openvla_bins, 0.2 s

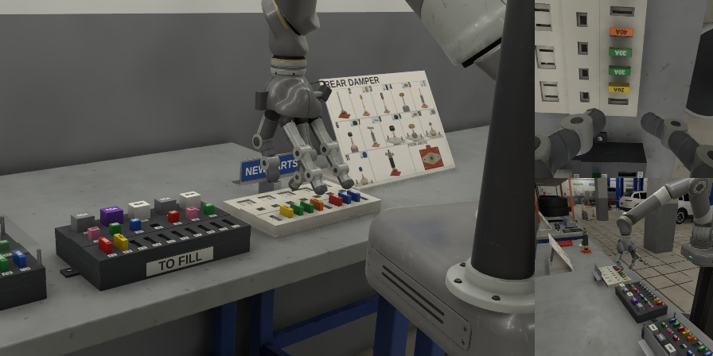R 30 -7 1225, -3 96 27, 62 23 -75, 36, tips 0 -31 176, 30 125 157, 0 28 178, -30 125 157. Camera 1317, 4 -96 -29

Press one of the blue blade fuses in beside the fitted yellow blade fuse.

157 122 151 128 128 128 60 128 128 128 128 128 128 128 128 128 128 128 128
